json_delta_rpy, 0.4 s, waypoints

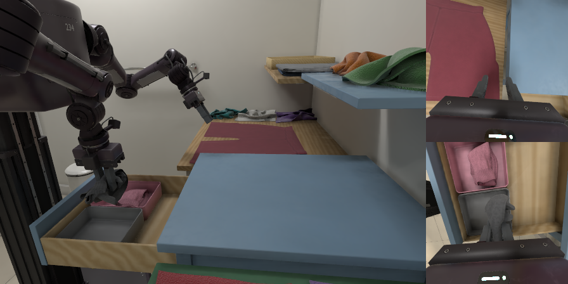R 242 -86 179, 0 13 -99, 100 -4 0, 17. L 458 316 259, 54 -12 -83, 0 -99 14, 40. Base. Camera 620 -658 510, -14 93 -33, 99 14 -4

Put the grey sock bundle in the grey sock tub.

{"right": {"position": {"x": -48.9, "y": -1.9, "z": -63.4}, "rotation": {"roll": -0.6, "pitch": 0.1, "yaw": 0.1}, "grip": 0.11}, "left": {"position": {"x": 0.1, "y": 0.2, "z": 0.0}}}
